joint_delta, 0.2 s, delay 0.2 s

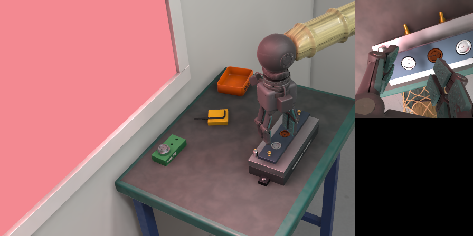R joints 116 25 80 99 113 87 -85, 695 40 912, 0 0 -100, -40 -92 0, 59. Torso joints 402. Camera 120 808 1746, 61 -48 -62, -69 -71 -13

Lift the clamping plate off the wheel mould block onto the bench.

R544524440514528465943513 T501
